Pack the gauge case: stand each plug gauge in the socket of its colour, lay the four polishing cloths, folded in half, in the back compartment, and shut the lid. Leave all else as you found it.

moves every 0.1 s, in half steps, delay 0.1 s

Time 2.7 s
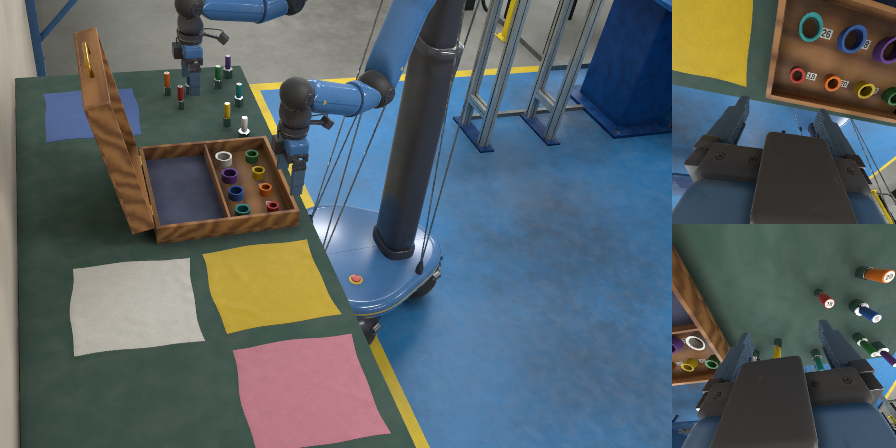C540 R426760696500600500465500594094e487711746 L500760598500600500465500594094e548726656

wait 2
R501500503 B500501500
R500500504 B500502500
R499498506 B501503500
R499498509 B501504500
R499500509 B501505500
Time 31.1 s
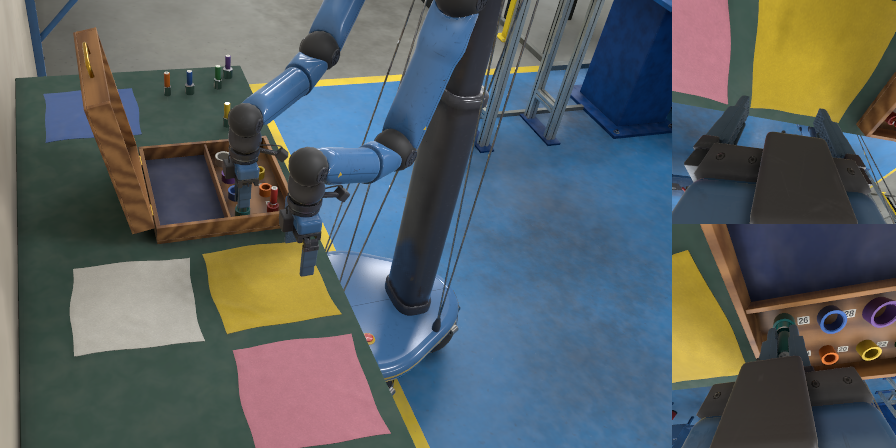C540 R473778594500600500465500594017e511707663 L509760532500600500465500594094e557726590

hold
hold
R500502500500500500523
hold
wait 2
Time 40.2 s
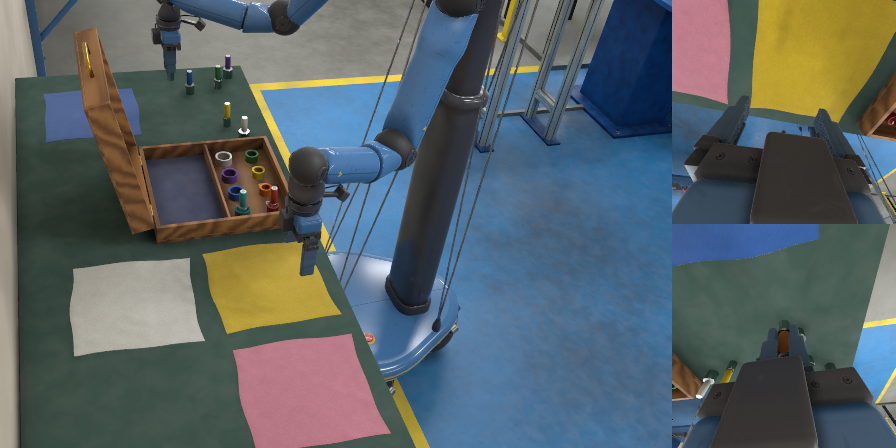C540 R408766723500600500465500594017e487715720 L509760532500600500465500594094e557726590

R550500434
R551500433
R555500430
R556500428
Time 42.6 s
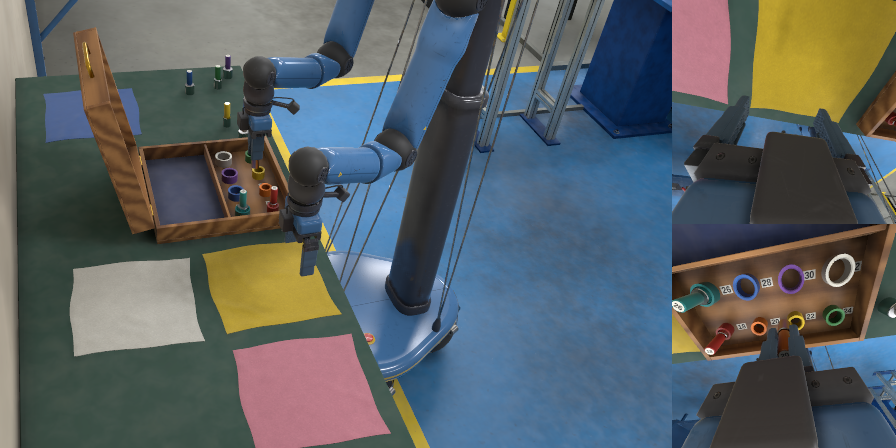C540 R478766627500600500465500594017e523726691 L509760532500600500465500594094e557726590

R532512456
R522524474
R511532490
R503524499
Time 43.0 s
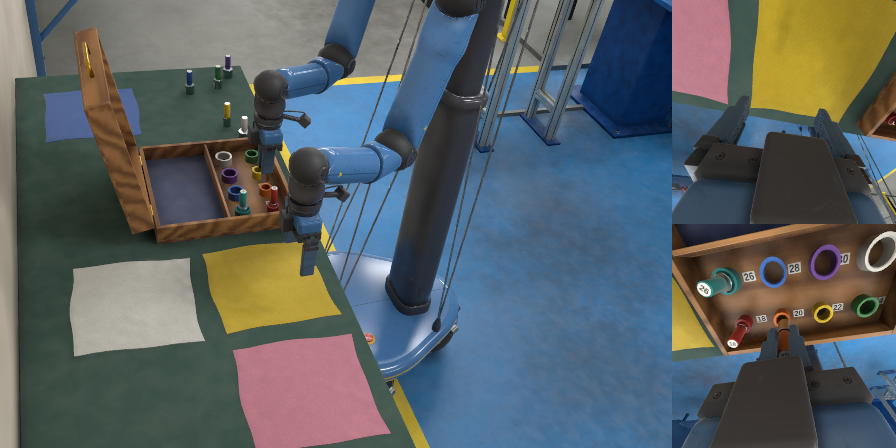C540 R485769618500600500465500594017e524725686 L509760532500600500465500594094e557726590

hold
hold
hold
R500504500
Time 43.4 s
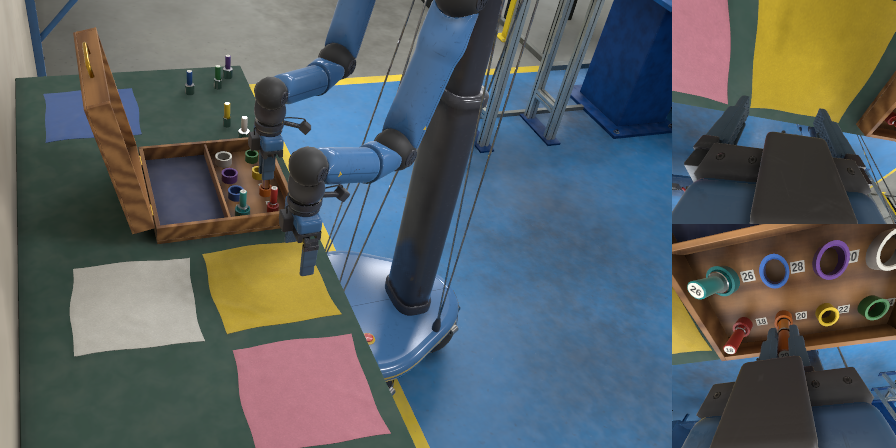C540 R485773618500600500465500594017e524725687 L509760532500600500465500594094e557726590

R500512500
R500518500
R500520500
R500518500
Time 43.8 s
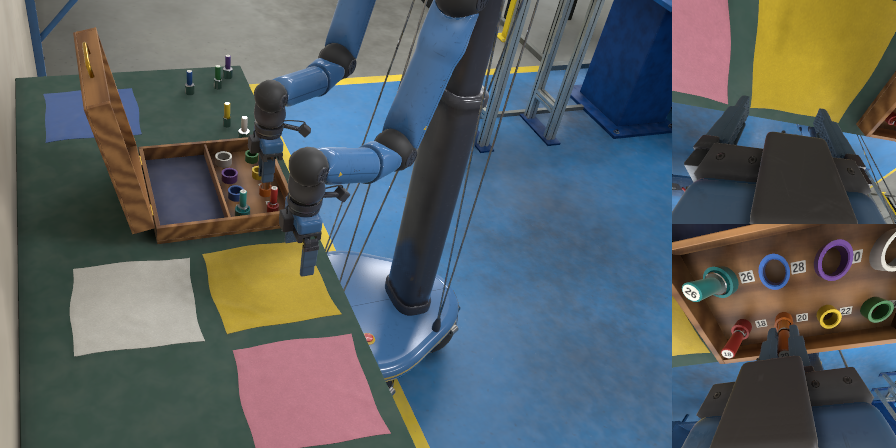C540 R485775618500600500465500594017e524725687 L509760532500600500465500594094e557726590

R500514500
hold
hold
R500500500500500500523
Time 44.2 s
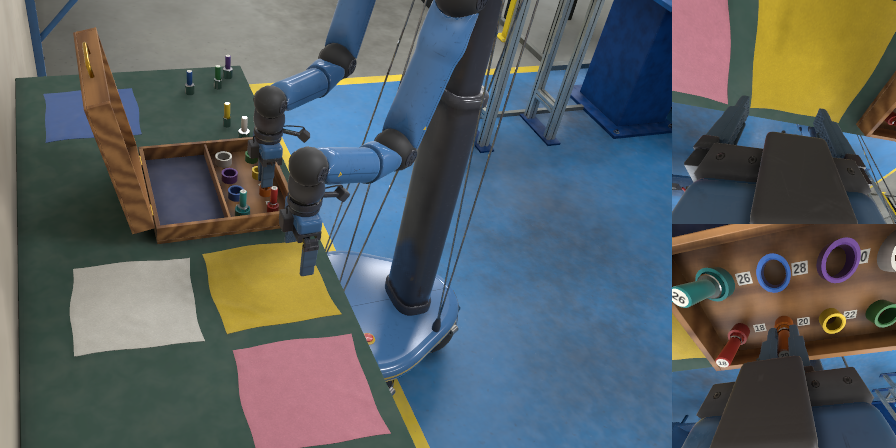C540 R485778618500600500465500594017e524725687 L509760532500600500465500594094e557725590

hold
hold
hold
hold
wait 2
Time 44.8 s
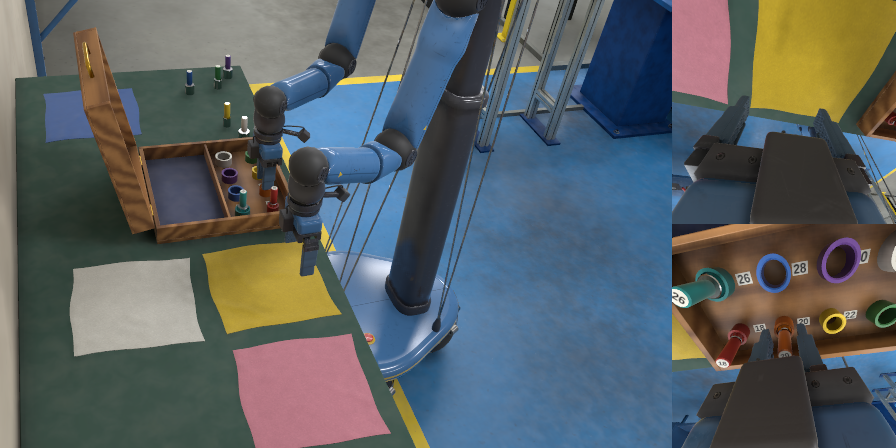C540 R485778617500600500465500594040e524725687 L509760532500600500465500594094e557726590

hold
R500478500
R500456500
R499442502
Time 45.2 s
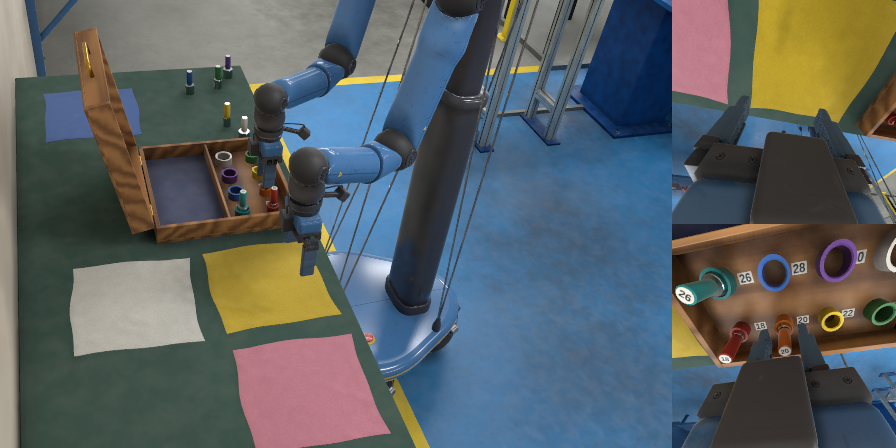C540 R485775617500600500465500594040e524725687 L509760532500600500465500594094e557726590

R497442510
R484460532
R469482554
R461494567
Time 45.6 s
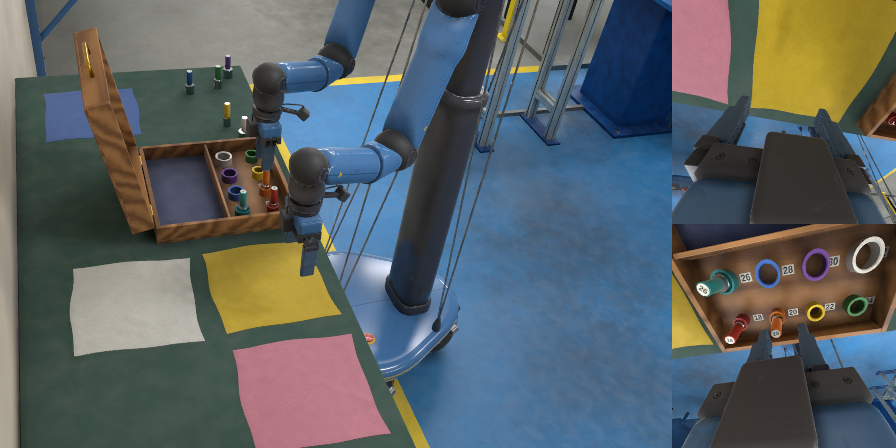C540 R482765622500600500465500594040e523725688 L509760532500600500465500594094e557725590

R457498574
R455502578
R453502581
R453500584
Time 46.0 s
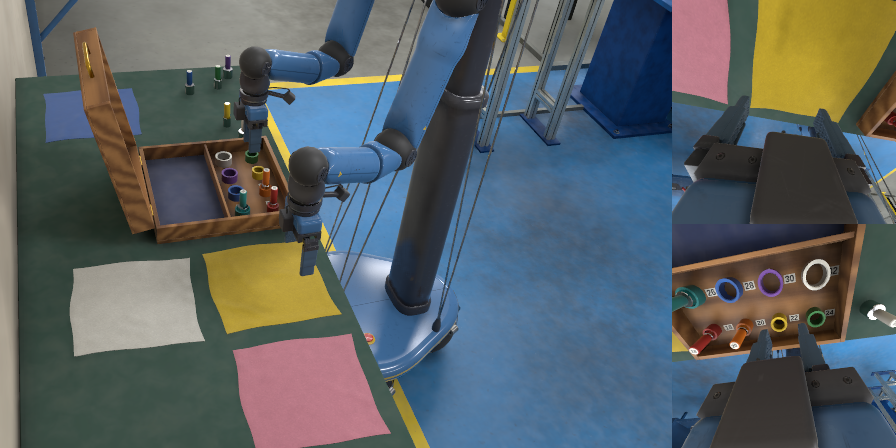C540 R473765639500600499465501594040e523728696 L509760532500600500465500594094e557726590

R451500587502500501503
R449502588
R446502589
R448502590
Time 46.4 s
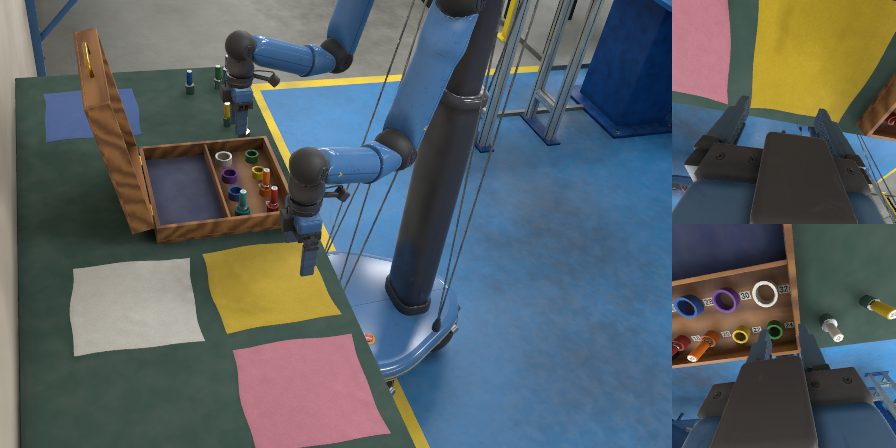C540 R462765658500600500465500594043e523729704 L509760532500600500465500594094e557726590

R447500592
R447500592
R447500592
R448500590
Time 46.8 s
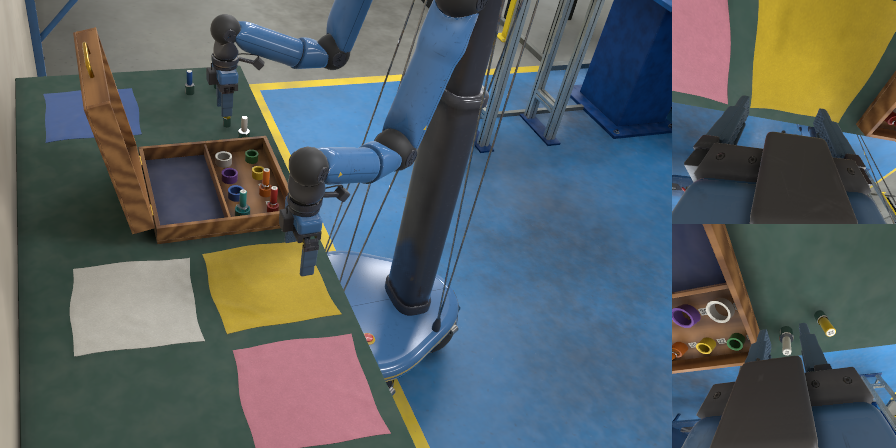C540 R450765679500600500465500594043e521730709 L509760532500600500465500594094e557726590

R448502590
R448502590
R448500585
R450500582
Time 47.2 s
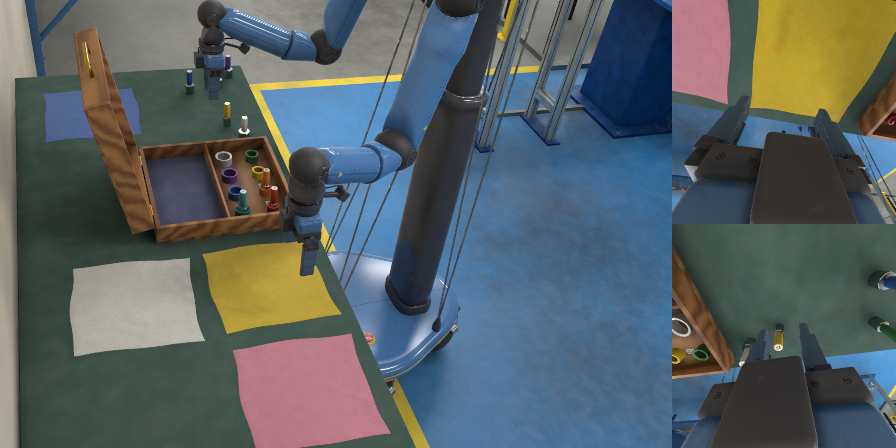C540 R439766699500600500465500594043e516729713 L509760532500600500465500594094e557726590

R452500583
R454500579
R457500574
R460500569
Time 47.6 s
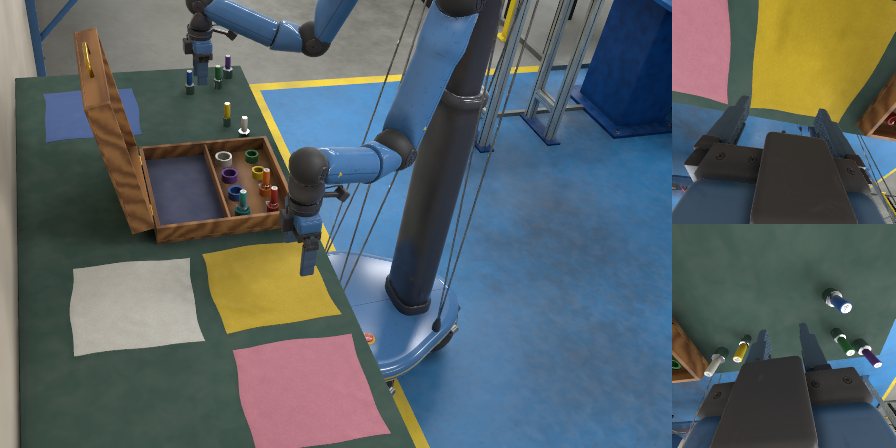C540 R429766717500600500465500594043e507726717 L509760532500600500465500594094e557726590

R462500566500500500503
R464500562
R469504554
R479518536
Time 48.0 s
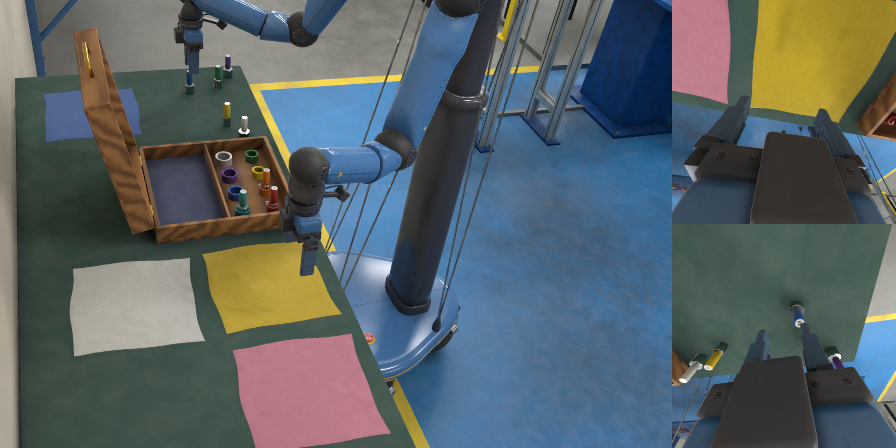C540 R421766732501600499465501594046e499722722 L509760532500600500465500594094e557726590

R489534519
R498542508
R499542502
R500540500
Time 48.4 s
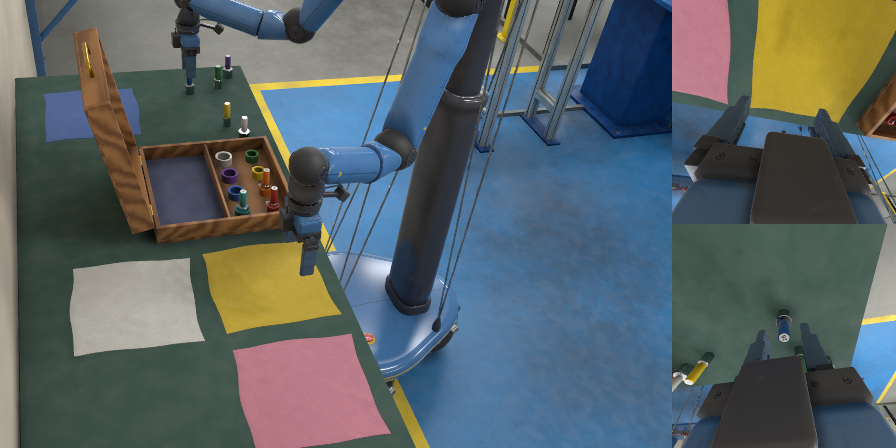C540 R418774736501600500465501594046e497721725 L509760532500600500465500594094e557726590

R500534500
R500526500
R500518500
R503508499
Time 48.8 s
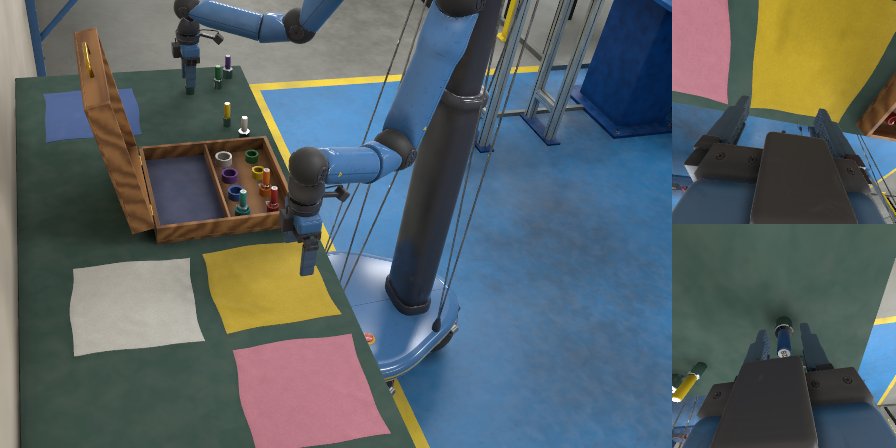C540 R418781736501600500465500594046e497721725 L509760532500600500465500594094e557726590

R503502499
R500500500
R500500500500500500494
hold
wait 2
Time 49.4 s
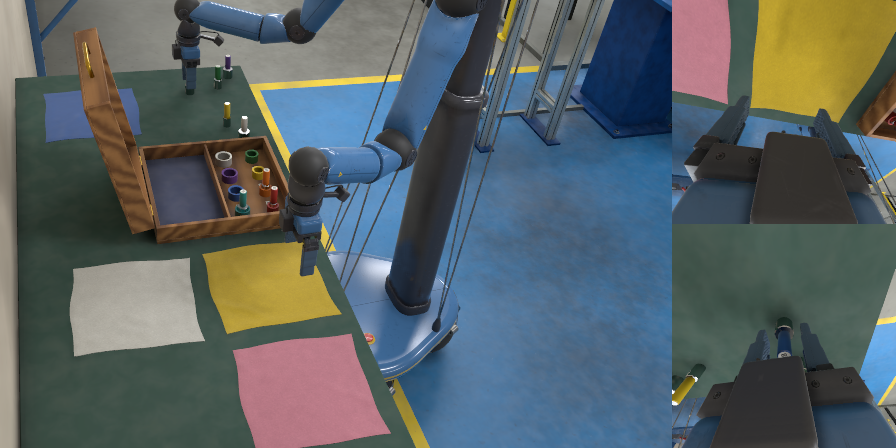C540 R418782736500600500465500594046e497721724 L509760532500600500465500594094e557726590

hold
R500498500500500500494
hold
R500500500500500500494
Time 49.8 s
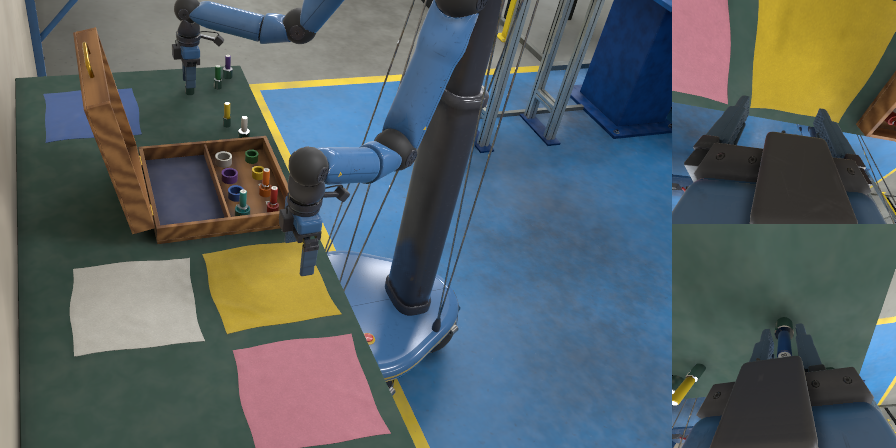C540 R418782736500600500465500594034e497721724 L509760532500600500465500594094e557726590

hold
R500500500499500502494
hold
R502498501500500500494
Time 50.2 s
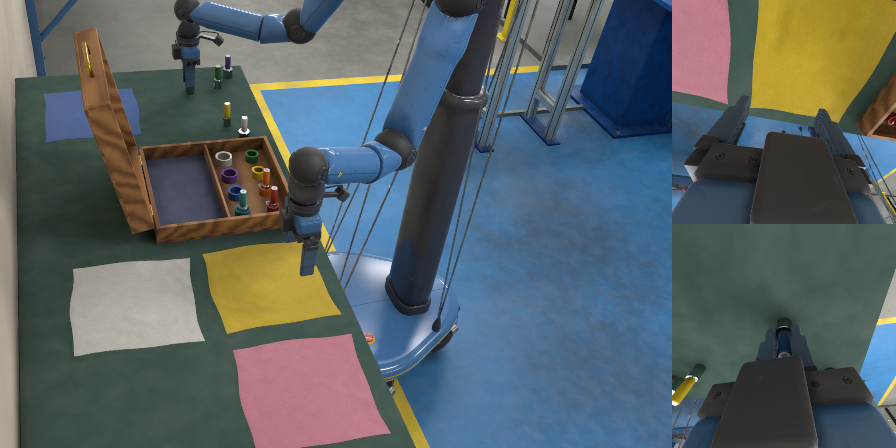C540 R418782736500600500465500594022e497721724 L509760532500600500465500594094e557726590

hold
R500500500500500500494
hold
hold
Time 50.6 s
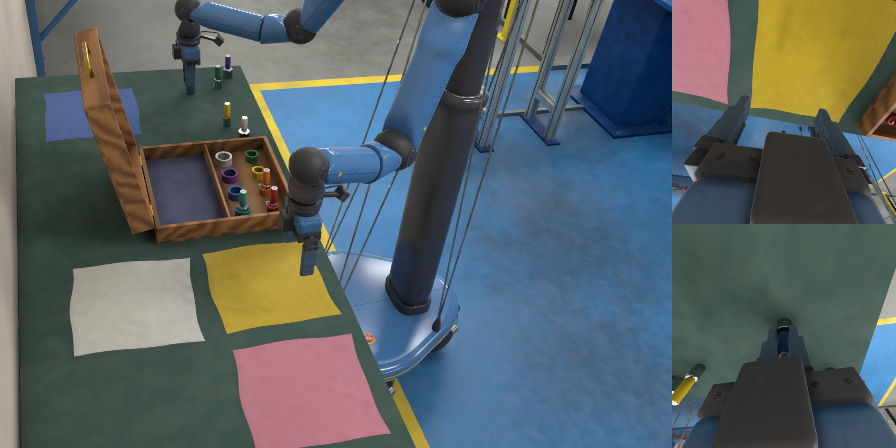C540 R418782736500600500465500594017e498721725 L509760532500600500465500594094e557726590

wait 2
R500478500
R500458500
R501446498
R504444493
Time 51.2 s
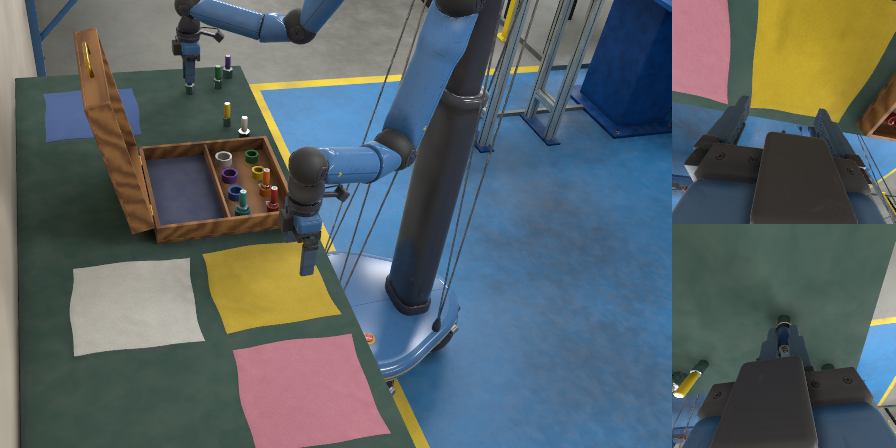C540 R418777736500600500465500594017e498721724 L509760532500600500465500594094e557726590

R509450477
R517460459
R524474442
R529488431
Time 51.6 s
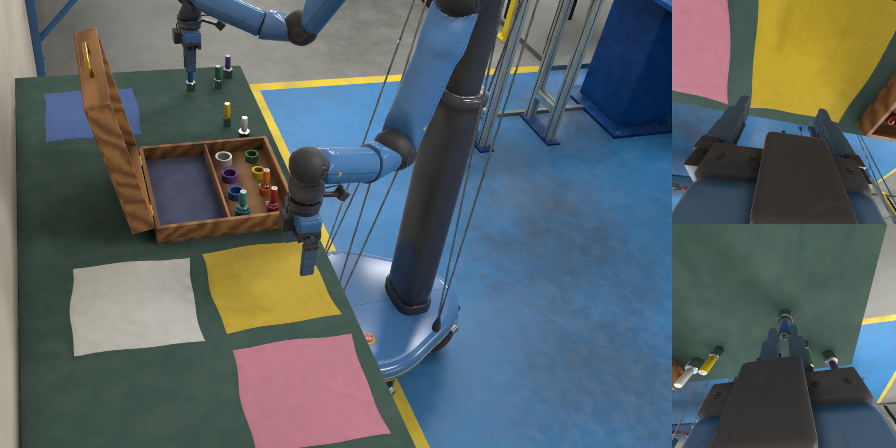C540 R420767731500600500465500594016e499722723 L509760532500600500465500594094e557726590

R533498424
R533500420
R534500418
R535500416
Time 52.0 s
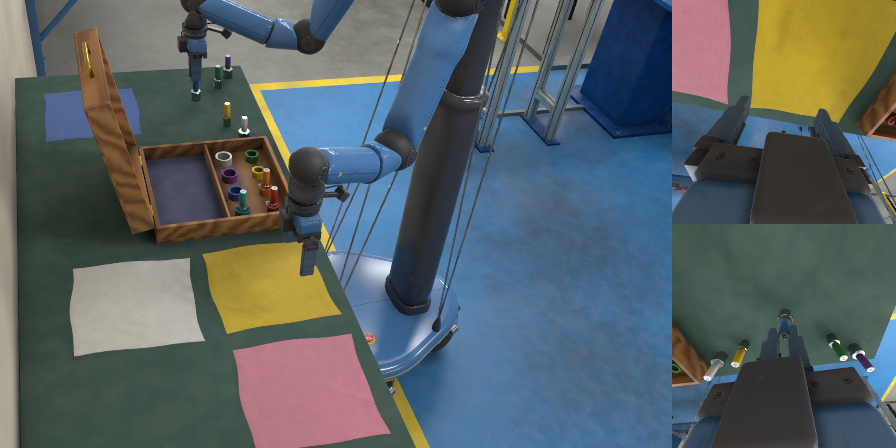C540 R427766714500600500465500594016e505725717 L509760532500600500465500594094e557726590

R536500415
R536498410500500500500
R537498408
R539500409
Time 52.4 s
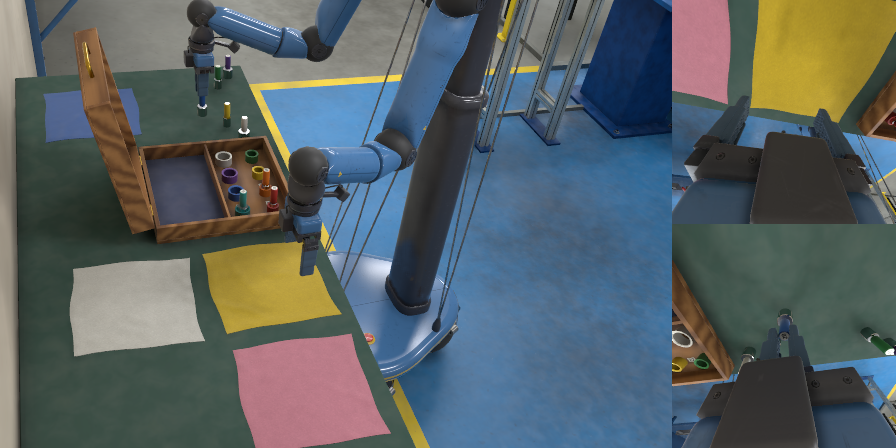C540 R434766695500600500465500594016e510727711 L509760532500600500465500594094e557726590

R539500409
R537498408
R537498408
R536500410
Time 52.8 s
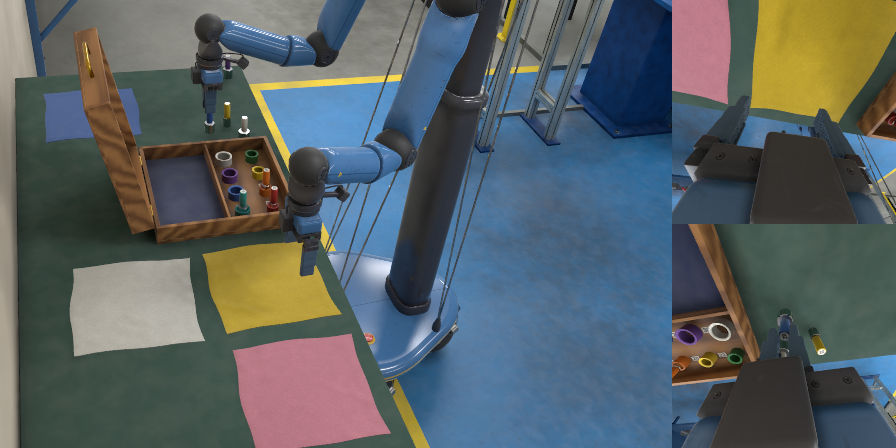C540 R442766674500600500465500594016e513727706 L509760532500600500465500594094e557726590

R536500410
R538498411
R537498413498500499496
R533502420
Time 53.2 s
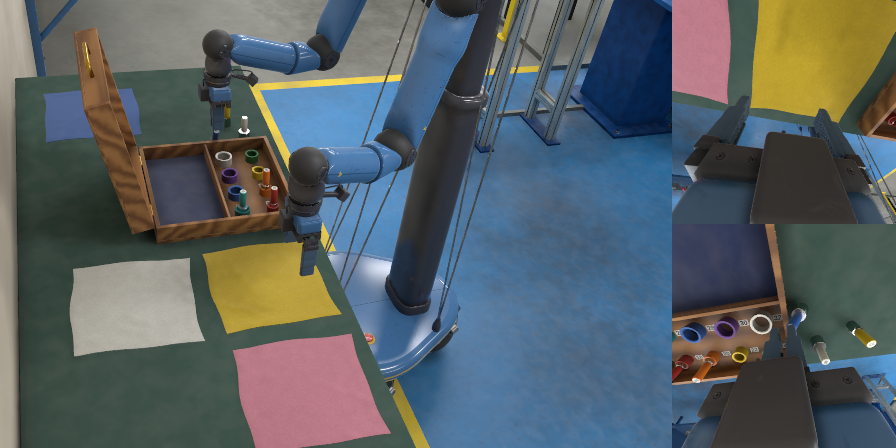C540 R450766654500600501465499594011e514726699 L509760532500600500465500594094e557725590

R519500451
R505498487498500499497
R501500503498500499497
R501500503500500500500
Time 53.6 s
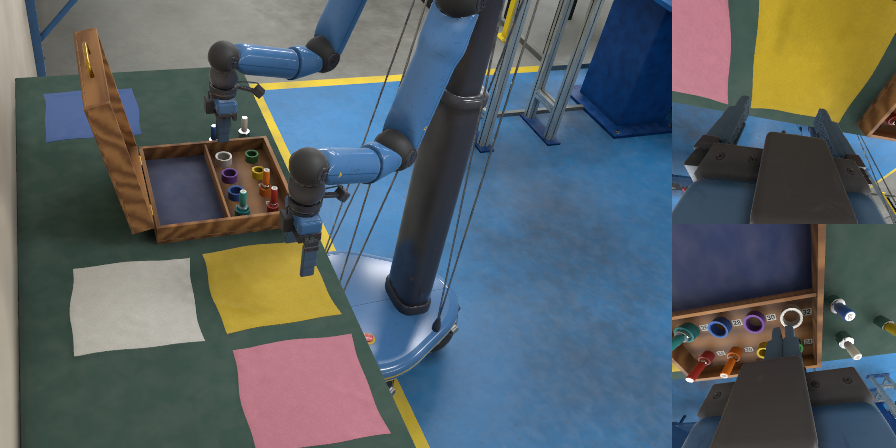C540 R455766643500600500465500594005e514725694 L509760532500600500465500594094e557726590

R493498517
R486498536500500500510
R480500553
R474500564500500500519
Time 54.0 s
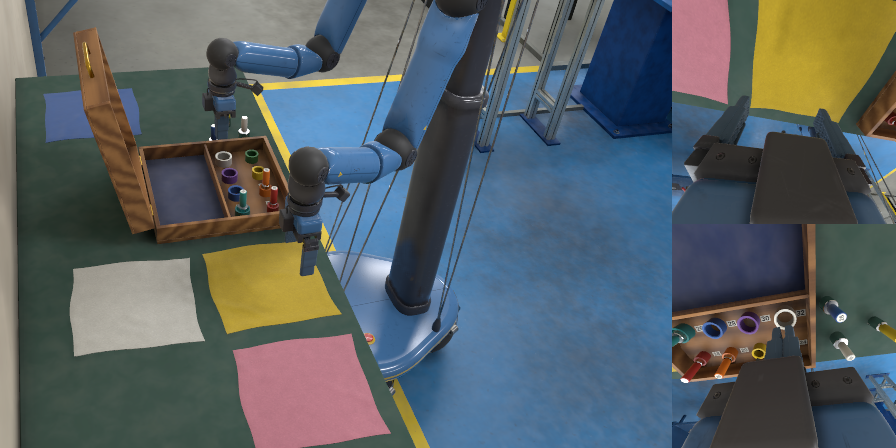C540 R453766647500600500465500594005e514725696 L509760532500600500465500594094e557726590

R471500569
R472502567500500500522
R479512552
R487524534
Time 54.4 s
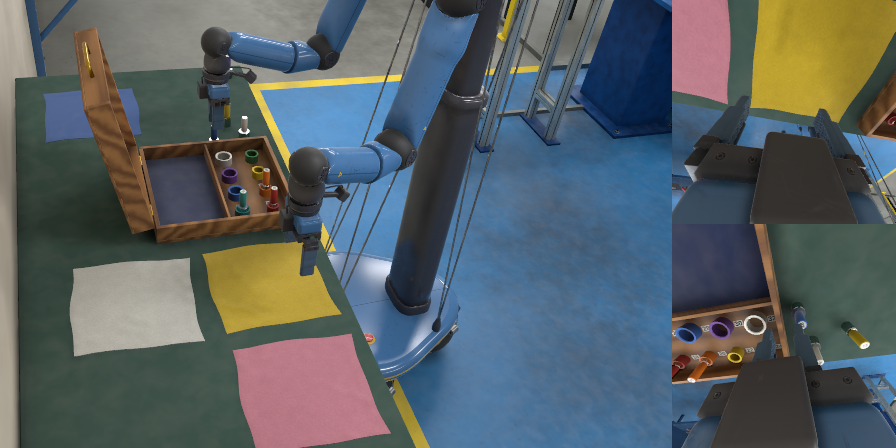C540 R448766661500600500465500594029e514727701 L509760532500600500465500594094e557726590

R495520516
R500508504
hold
hold
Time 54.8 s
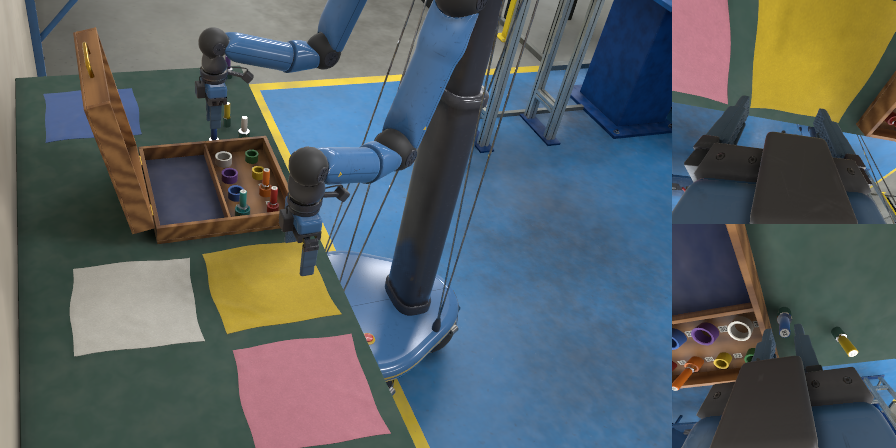C540 R446770666500600500465500594029e515727703 L509760532500600500465500594094e557726590

R500512500
R500526500
R501536503
R499540502
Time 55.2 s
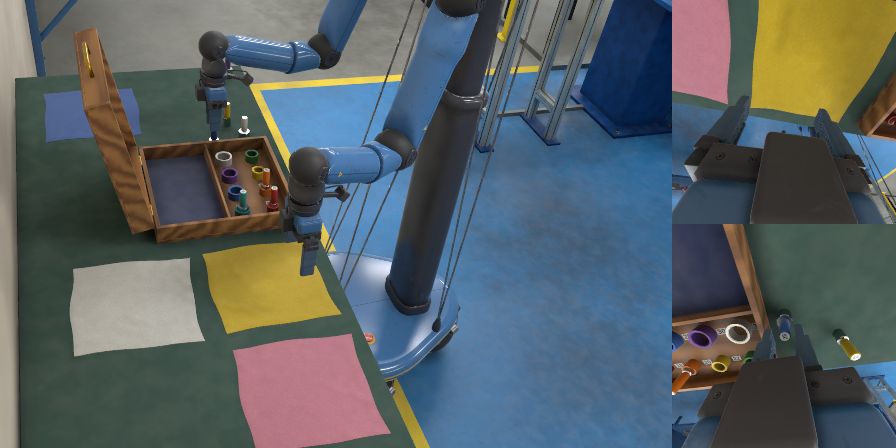C540 R446773666500600500465500594029e515727704 L509760532500600500465500594094e557726590

R500538500
R500532500
R502518501
hold
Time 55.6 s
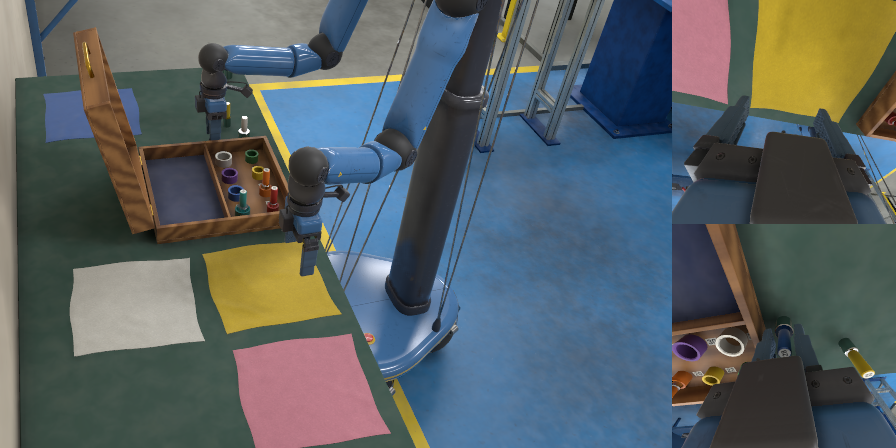C540 R446781666500600500465500594029e516728704 L509760532500600500465500594094e557726590

hold
R500498500500500500470
hold
hold
hold
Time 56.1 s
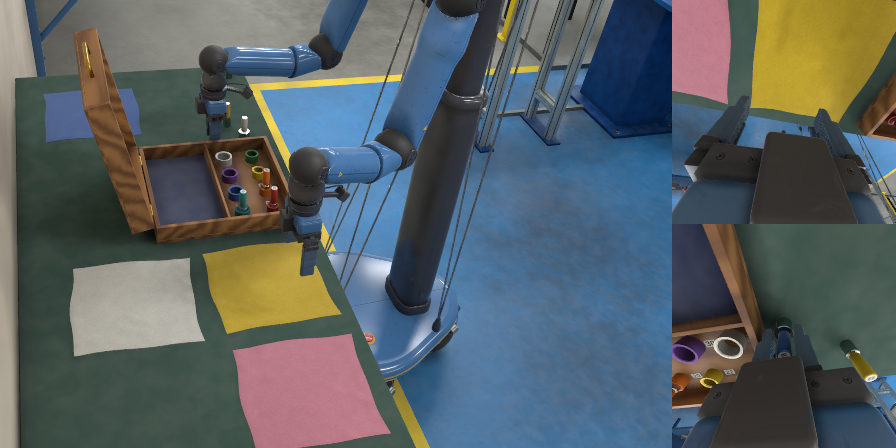C540 R446782666500600500465500594029e516728704 L509760532500600500465500594094e557726590

hold
hold
hold
hold
R500488500
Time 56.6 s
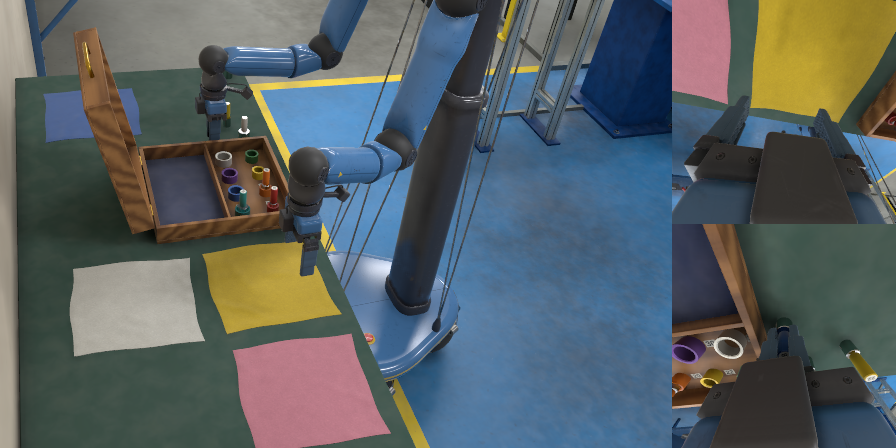C540 R446782666500600500465500594016e516728704 L509760532500600500465500594094e557726590

R499474502
R499462502
R502456501
R500456500
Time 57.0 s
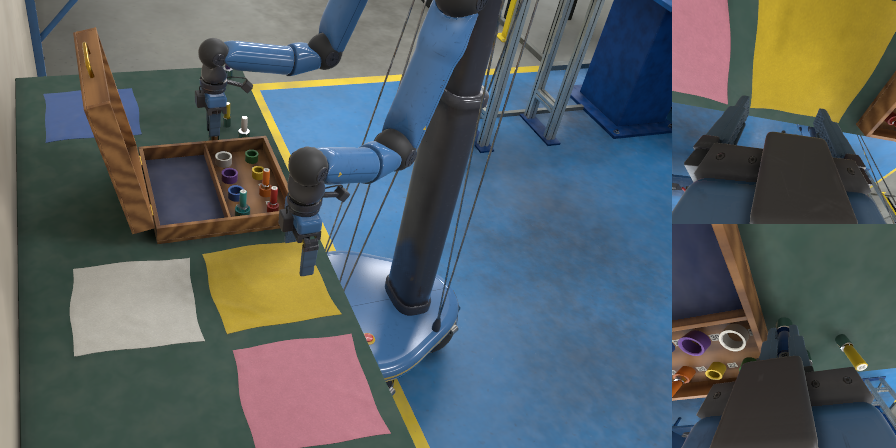C540 R446776666500600500465500594016e516728704 L509760532500600500465500594094e557726590

R499458502
R499462502
R500470500
R500482500
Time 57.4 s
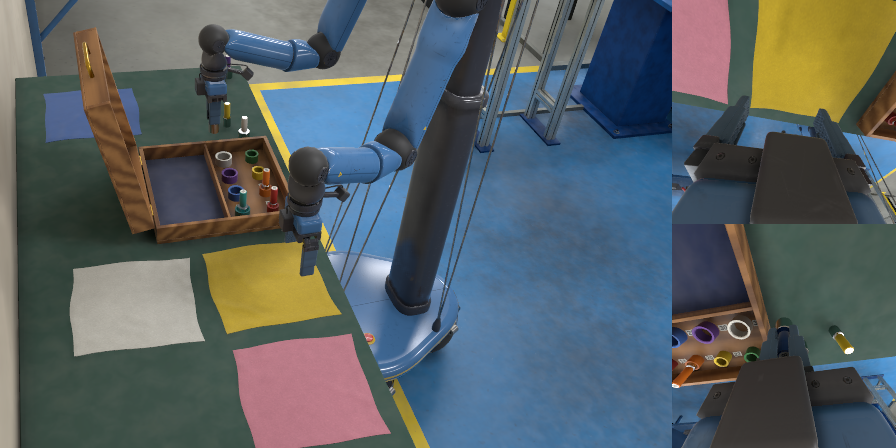C540 R446767667500600500465500594016e514727704 L509760532500600500465500594094e557726590

hold
hold
hold
R508500482
R518500462
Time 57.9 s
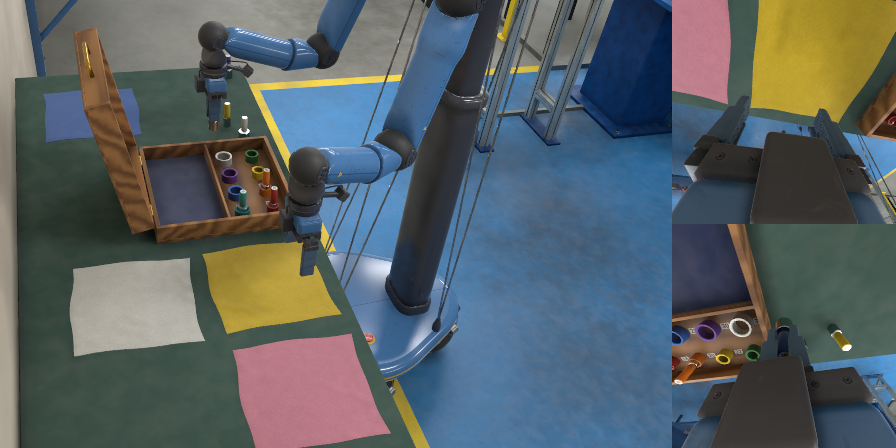C540 R446766667500600500465500594016e514727703 L509760532500600500465500594094e557726590

R522498446
R525496438
R529496431
R529498427
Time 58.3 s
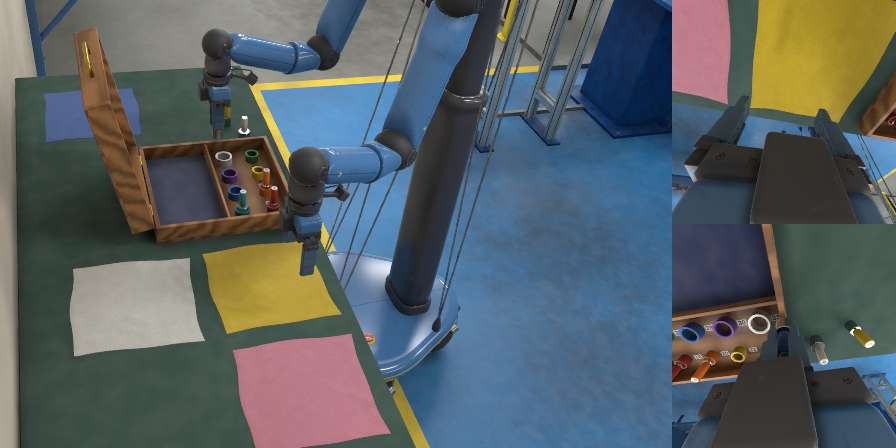C540 R450766656500600500465500594016e514726699 L509760532500600500465500594094e557726590

R531500423
R533498420
R534498418
R534498418
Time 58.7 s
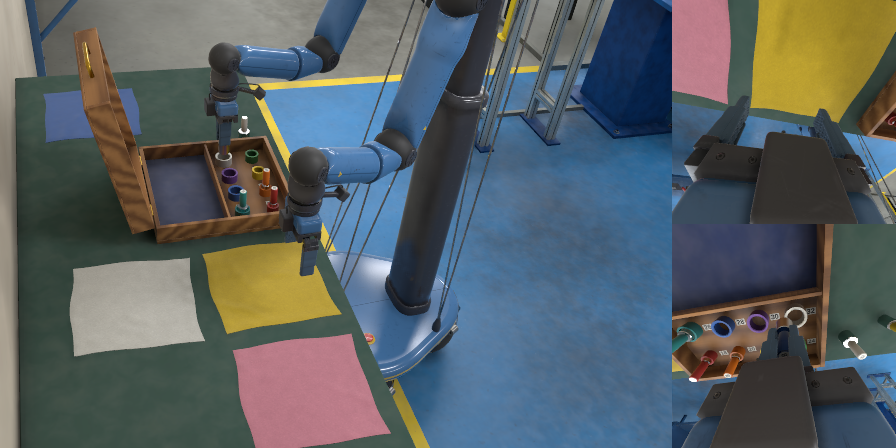C540 R457766638500600500465500594016e513724692 L509760532500600500465500594094e557726590

R532498421
R530498425
R529502431
R525508441
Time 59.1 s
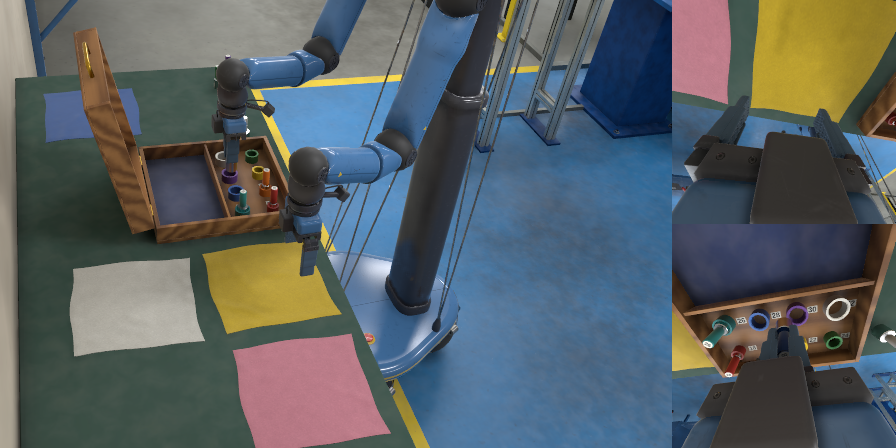C540 R463766621500600500465500594016e513720682 L509760532500600500465500594094e557726590

R515522462
R507532483
R503522495
hold
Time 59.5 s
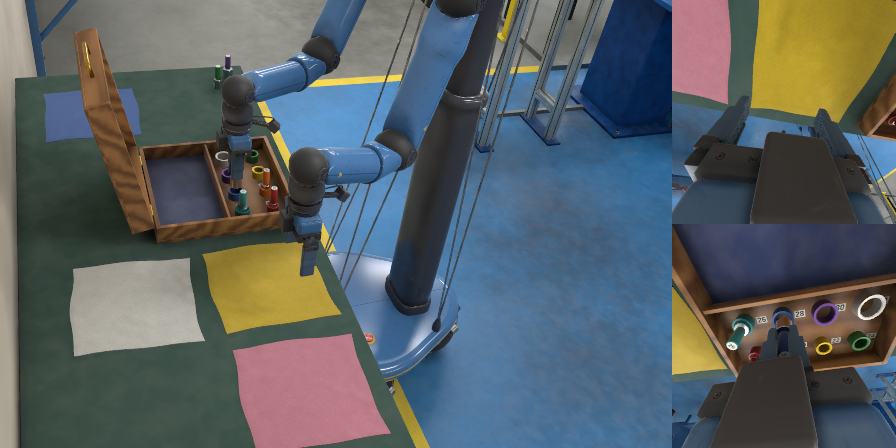C540 R467771611500600500465500594016e513717677 L509760532500600500465500594094e557726590

R499498502
hold
hold
R500504500
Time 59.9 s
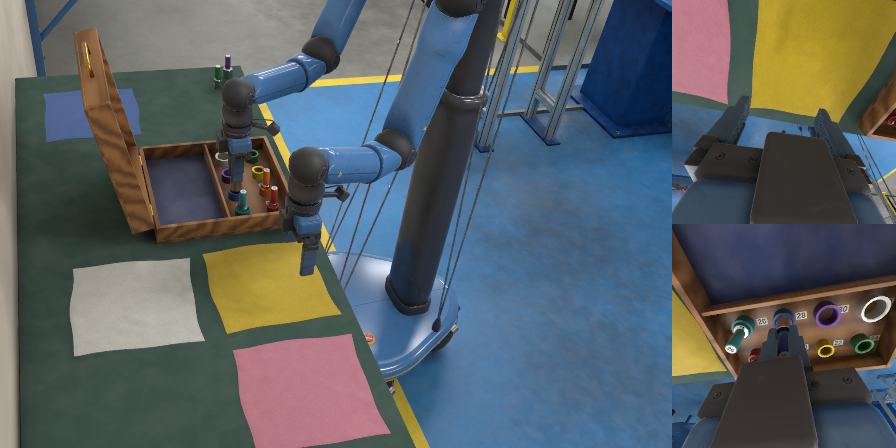C540 R467772611500600500465500594016e513717677 L509760532500600500465500594094e557726590

R500510500
R500514500
R502516501
R500516500
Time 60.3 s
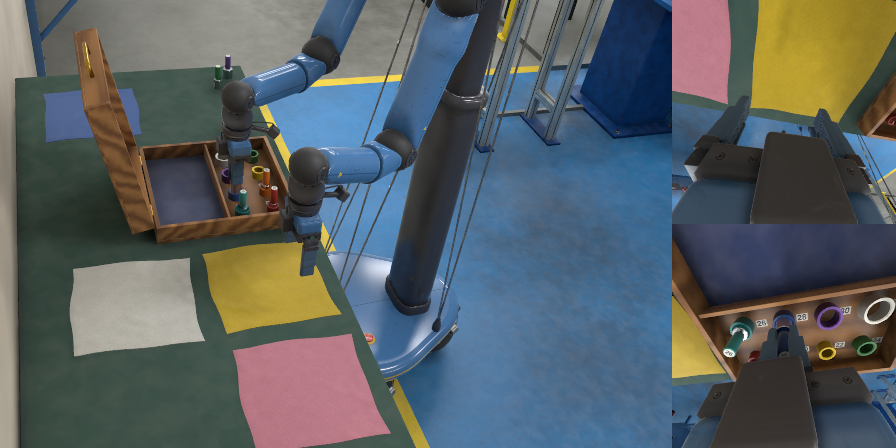C540 R467774611500600500465500594016e513717677 L509760532500600500465500594094e557725590

R500516500
R500514500
R500512500
hold
